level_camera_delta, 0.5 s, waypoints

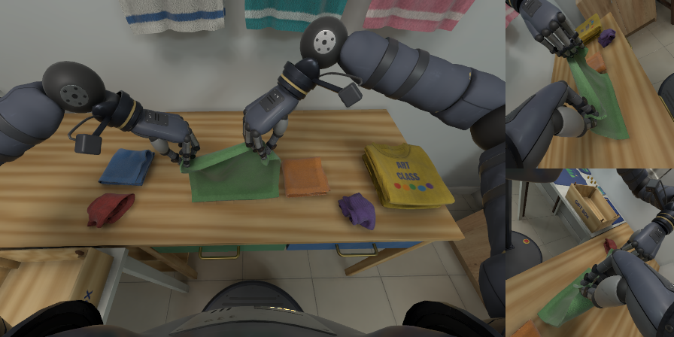R 27 350 298, 0 100 0, -90 0 -44, 0, tips 15 41 124, 23 53 126, 1 50 126, -13 51 123, -27 49 110. L -163 380 293, 0 100 -1, -97 0 -26, 0, tips 13 -43 124, 22 -55 127, 4 -57 125, -13 -47 121, -27 -49 110. Base. Head 0 54. Camera 1354, 0 81 58, 100 0 0

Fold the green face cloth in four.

R500528545501501500500t503530485i497482492m503490495r502493497l500500500 L498527537500498501500t506470485i497523490m500507497r500500500l500500500
